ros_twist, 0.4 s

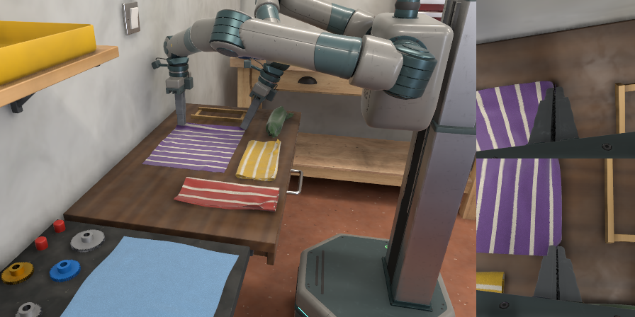R 508 -26 835, 41 5 -91, -9 -99 -9, 1. L 734 -11 836, 0 0 -100, -1 -100 0, 2. Base. Camera 279 1210 1333, 18 -88 -45, -98 -20 1

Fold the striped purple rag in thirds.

right_twist: {linear: {x: 0.000, y: 0.026, z: 0.026}, angular: {x: -0.04, y: 0.01, z: 0.02}}
right_gripper: {position: 0.000}
left_twist: {linear: {x: -0.001, y: 0.021, z: 0.026}, angular: {x: -0.02, y: -0.01, z: 0.00}}
left_gripper: {position: 0.000}
cmd_vel: {linear: {x: 0.000, y: 0.000}, angular: {z: 0.000}}
